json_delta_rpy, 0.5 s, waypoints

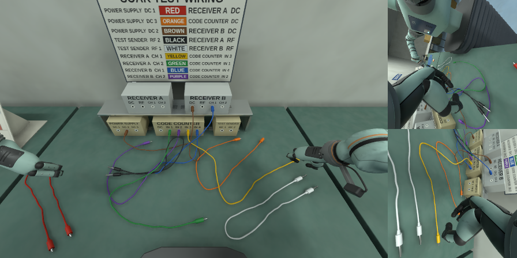R 399 -354 118, 16 -40 -90, 62 75 -22, 9, tips 15 24 90, 15 54 92, 6 37 62. L 334 353 200, 32 -12 -94, 34 94 0, 8, tips 15 -25 90, 14 -55 92, 5 -36 62. Base. Head 0 39. Camera 151 0 553, 68 0 -73, 0 -100 0

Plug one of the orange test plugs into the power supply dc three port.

{"right": {"position": {"x": 14.0, "y": 36.0, "z": 0.0}, "rotation": {"roll": 10.9, "pitch": -6.5, "yaw": -7.7}, "thumb": {"thumb_x": -0.1, "thumb_y": 0.1, "thumb_z": 0.0}, "index": {"index_x": 0.3, "index_y": 0.7, "index_z": -0.5}, "middle": {"middle_x": 0.0, "middle_y": 0.2, "middle_z": -0.2}}, "left": {"position": {"x": 0.5, "y": -0.4, "z": 0.0}, "grip": 0.11, "thumb": {"thumb_x": -0.1, "thumb_y": 0.0, "thumb_z": 0.0}, "index": {"index_x": 0.7, "index_y": -0.4, "index_z": 0.1}, "middle": {"middle_x": -0.2, "middle_y": -0.5, "middle_z": -0.1}}, "base": {"forward": 0.1, "left": 0.1, "turn_left": 0.0}, "head": {"pan": 0.3, "tilt": -0.1}}
